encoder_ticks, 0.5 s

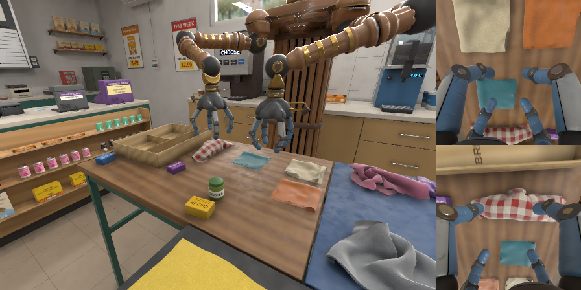R joints 43 93 -110 105 87 -70 -72, 657 -190 125, 0 0 -100, -71 71 0, 131, tips 0 -75 179, 75 0 179, 0 75 179, -75 0 179. L joints 32 90 -109 100 86 -71 -67, 666 97 116, 0 0 -100, 72 70 0, 80, tips 0 49 179, 49 0 179, 0 -50 179, -49 0 179. Torso joints 392. Base. Camera 1377 333 391, -77 -53 -36, -56 83 -2
2532,3101,793,3246,3034,1257,1227,131,0,-75,179,75,0,179,0,75,179,-75,0,179,2412,3076,804,3190,3030,1241,1286,80,0,49,179,49,0,179,0,-50,179,-49,0,179,392,0,0,2048

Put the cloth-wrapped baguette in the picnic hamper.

2563,3074,756,3264,2988,1282,1230,141,0,-81,179,81,0,179,0,81,179,-81,0,179,2319,3037,780,3186,2986,1256,1385,80,0,49,179,48,0,179,0,-50,179,-48,0,179,400,0,0,2048
